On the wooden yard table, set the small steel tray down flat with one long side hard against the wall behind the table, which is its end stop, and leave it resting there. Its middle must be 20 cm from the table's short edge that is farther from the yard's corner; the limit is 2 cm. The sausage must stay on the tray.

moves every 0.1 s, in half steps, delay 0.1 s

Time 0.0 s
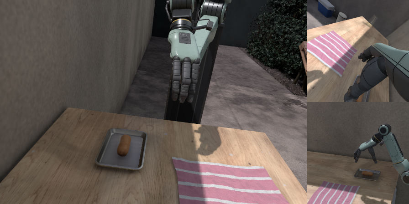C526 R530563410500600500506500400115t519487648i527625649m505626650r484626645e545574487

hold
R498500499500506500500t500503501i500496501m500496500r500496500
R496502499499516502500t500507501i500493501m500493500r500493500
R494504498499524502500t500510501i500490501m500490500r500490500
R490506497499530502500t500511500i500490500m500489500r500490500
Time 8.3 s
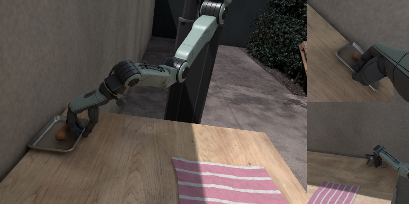C526 R451616416490599498401490488004t520543649i527567650m505564650r484560645e534576495

R497500500t500501500i500501500m500500501r500501500
Rt500499500m500501500
R497502500i500501500
R497498500t500500499i500501500m500502499r500502500
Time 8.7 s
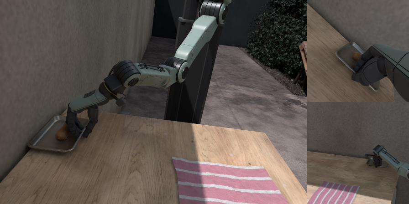C526 R451616416490599498401490488007t520541649i527568650m505565650r484560645e534576495

R497492500t500500499i500502500m500502500r500502500
R498482499t499496499i500505500m500506500r500506500
R500466500t499493499i500508500m500511500r500508500
R510448500t499489500i500510500m500512500r500513500
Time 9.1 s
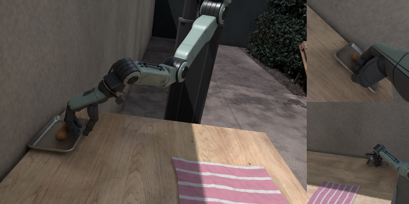C526 R450612416490599498401490488016t520537648i527573650m505571650r484566645e533575495

R526432499t500489500i500511500m500513500r500516500
R542428496t500490500i500511500m500512500
R552434496t500494500m500509500r500514500
R552448496t500498500
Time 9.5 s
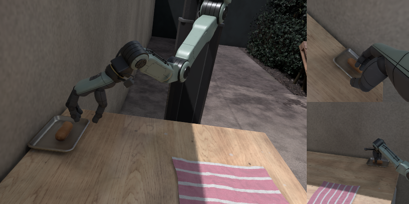C526 R459597415490599498401489488043t519524648i527586650m505586650r484583645e536575493

R541466498
R526482499
hold
hold
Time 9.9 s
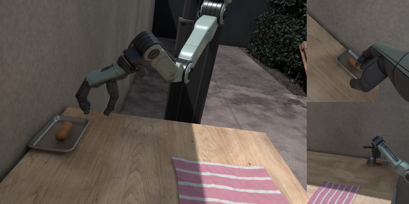C526 R465592415490599498401490488044t519524648i527587650m505588650r484589645e539575491

hold
hold
hold
hold
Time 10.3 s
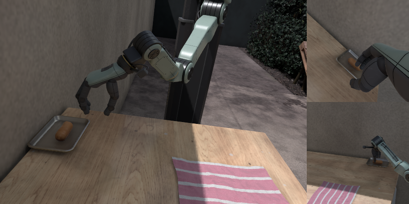C526 R465592415490599498401490488044t519524648i527587650m505588650r484589645e539575491

hold
hold
hold
hold
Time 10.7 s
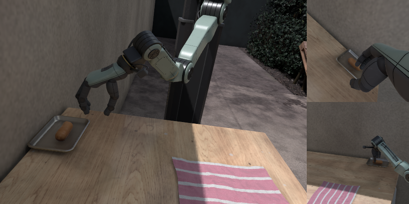C526 R465592415490599498401490488044t519524648i527587650m505588650r484589645e539575491

done
